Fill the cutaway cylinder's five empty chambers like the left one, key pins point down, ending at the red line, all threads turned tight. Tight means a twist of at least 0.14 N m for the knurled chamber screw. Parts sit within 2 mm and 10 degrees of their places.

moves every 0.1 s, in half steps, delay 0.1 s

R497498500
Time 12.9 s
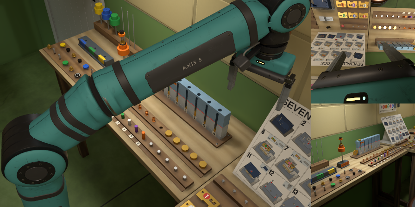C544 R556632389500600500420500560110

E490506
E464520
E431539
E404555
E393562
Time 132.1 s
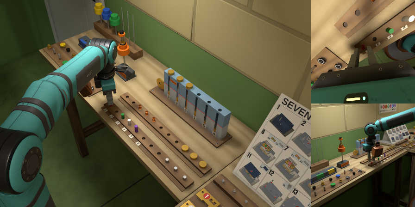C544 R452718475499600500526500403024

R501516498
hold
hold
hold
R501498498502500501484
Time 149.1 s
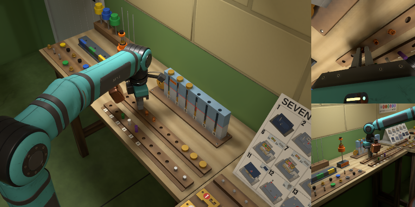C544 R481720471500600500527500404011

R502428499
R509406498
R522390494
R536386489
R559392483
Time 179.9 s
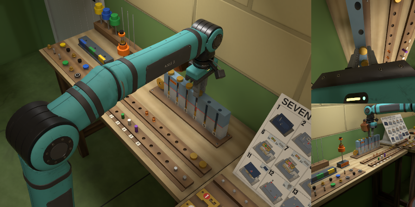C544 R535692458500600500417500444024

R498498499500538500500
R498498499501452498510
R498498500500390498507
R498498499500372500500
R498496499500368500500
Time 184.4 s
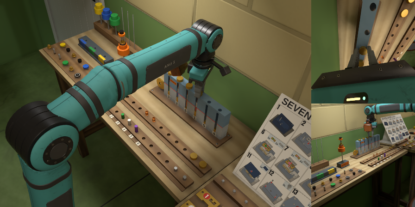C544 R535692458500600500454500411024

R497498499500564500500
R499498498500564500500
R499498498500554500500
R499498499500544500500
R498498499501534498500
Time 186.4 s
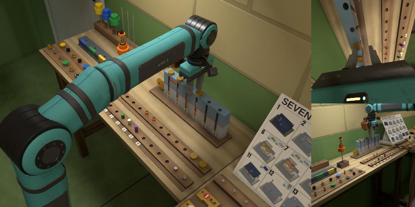C544 R522687454501600500434501425034

R372496462500432500500
R372498463500428500500
R371504462501428502500
R372514462499428503500
R383536465499432503500
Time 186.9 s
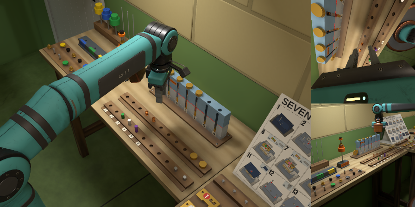C544 R493689446501600500485500401024

R398564470500436502500
R423586475500444502500
R450596484500450502500
R473586491500464500500
R489566496
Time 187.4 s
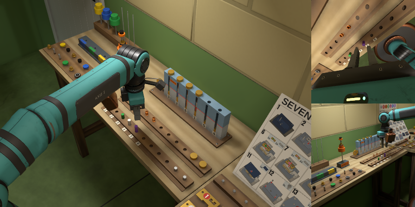C544 R479708442500600500525500403024

R495540497500494500500
R499522498
hold
hold
hold
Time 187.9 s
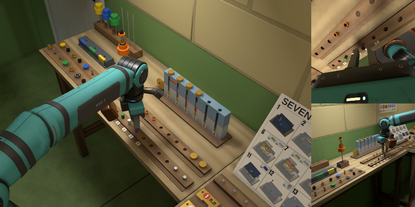C544 R479712442500600500526500403024

R499512498
R499524498
R499526498499500502500
R500516500
R500506500
hold
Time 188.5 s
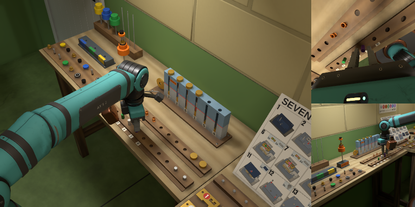C544 R479717442499600500526500403024

hold
R499498498500500500484
hold
hold
hold
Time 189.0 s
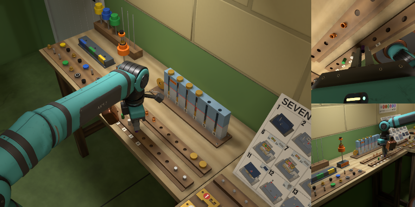C544 R479717442499600500526500403011

R500490500
R500472500501500498496
R501446498501500498504
R502420499
R513400499
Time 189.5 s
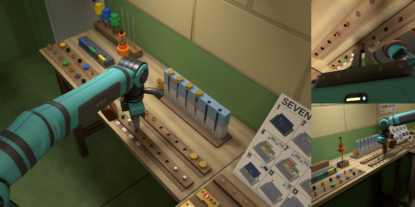C544 R479709442500600500526500403011

R527388501
R545390502
R567398505500500500500
R587416509
R605438510
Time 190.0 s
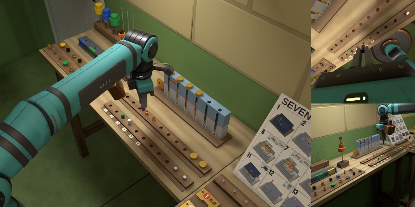C544 R493684443499600500526500403011

R615458510
R622476510
R624490511
R625496511
R624498510
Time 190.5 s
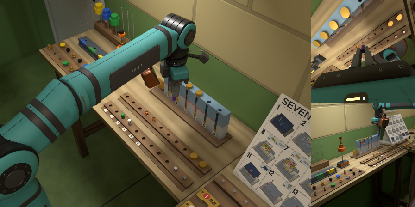C544 R521680446499600500526500403011

R619498511
R607504510
R589510507
R563514504
R531516502
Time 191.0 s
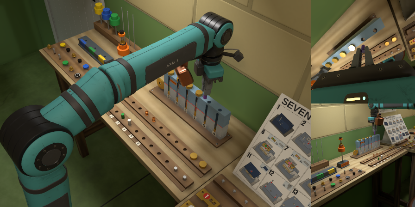C544 R541682448499600500526500403011

R508514500
R498510499
hold
R498500499
hold
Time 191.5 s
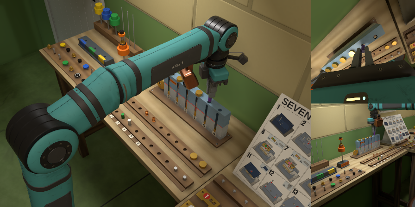C544 R543684448500600500526500403011

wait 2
R498500499
R498506501
R498514501
R496522499
R497528497
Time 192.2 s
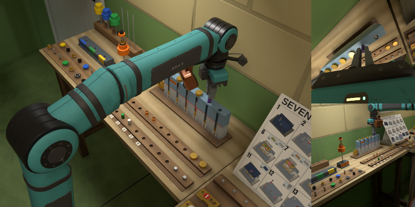C544 R543687449500600500526500403011

R499530498
R498524499
R498518499
hold
hold
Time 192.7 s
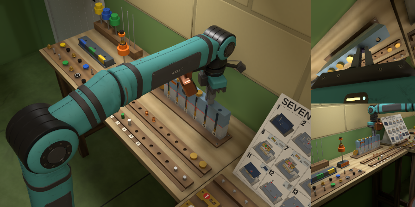C544 R543692448500600500526500403011

hold
R498498499500500500513
hold
hold
hold
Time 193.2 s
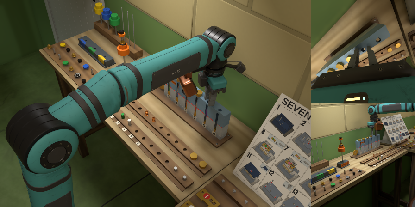C544 R543692449500600500526500403024

R499494498
R495482495
R490470485
R475468462
R459476435
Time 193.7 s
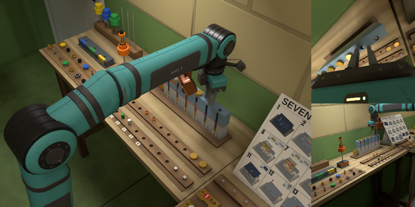C544 R540688444500600500526500403024

R445486413
R438494400
R436498398
R434500398
R434506397
